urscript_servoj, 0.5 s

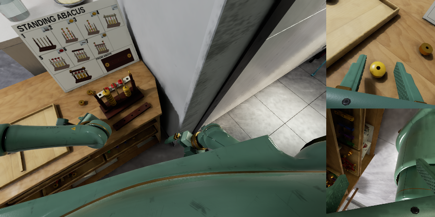R joints -15 29 -27 116 60 -70 85, 238 -107 677, 9 56 -82, -63 -61 -48, 110. L joints 69 36 -117 111 65 -136 15, 426 288 773, 54 61 -58, 75 -66 0, 46. Torso joints 307. Camera 139 -16 1322, 44 -11 -89, -25 -97 0
servoj([-0.2573, 0.5016, -0.4733, 2.0177, 1.0508, -1.2145, 1.4835]) # right
rq_move(0) # right
servoj([1.2112, 0.6358, -2.0411, 1.9403, 1.1379, -2.3694, 0.2579]) # left
rq_move(149) # left
set_torso([0.307])

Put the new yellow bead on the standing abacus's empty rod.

servoj([1.1952, 0.6207, -2.0636, 1.8799, 1.0670, -2.2801, 0.2138]) # left
rq_move(202) # left
